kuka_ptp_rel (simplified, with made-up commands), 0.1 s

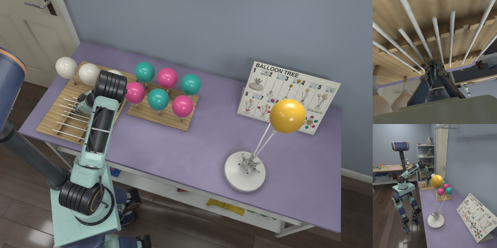R joints -53 54 29 107 58 20 49, -13 559 44, -55 38 -75, -57 -82 0, 5. Torso joints 377. Base. Camera 244 -297 1225, 19 45 -87, 95 -31 5

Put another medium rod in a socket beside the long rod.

PTP_REL {A1 0.83, A2 -2.28, A3 0.06, A4 1.52, A5 -0.04, A6 0.83, A7 0.68}
GRIP(0.0)
